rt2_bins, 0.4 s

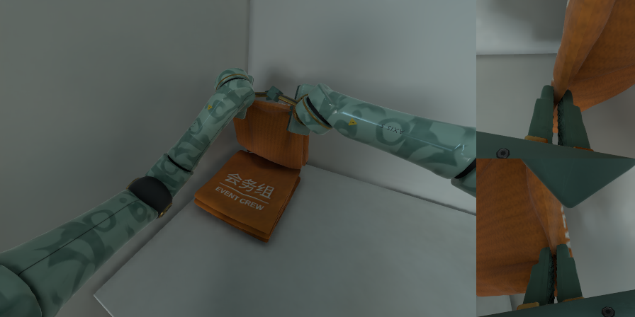R 737 59 306, 88 28 -37, 40 -6 91, 5. L 761 218 311, 90 19 -39, -41 7 -91, 7. Base. Head 20 36. Camera 193 31 507, 76 28 -58, 34 -94 0

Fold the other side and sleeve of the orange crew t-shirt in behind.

0 113 130 114 129 135 128 246 113 130 114 130 135 129 238 128 128 128 128 128
